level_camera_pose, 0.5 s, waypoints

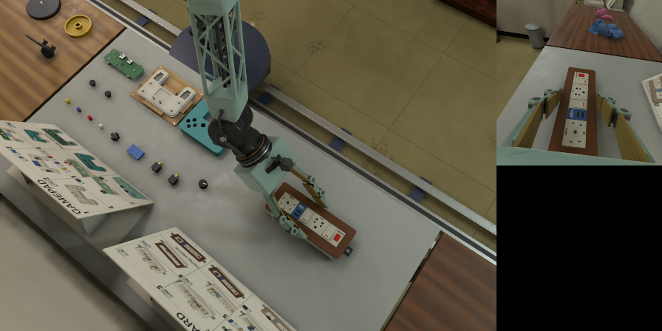R 127 1060 307, 57 70 -43, -61 0 -79, 90. Base. Camera 1124, -3 92 39, 100 3 0
R532765327557570457439500421090 B500500500

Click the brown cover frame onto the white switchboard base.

R532765327557570457439500421106
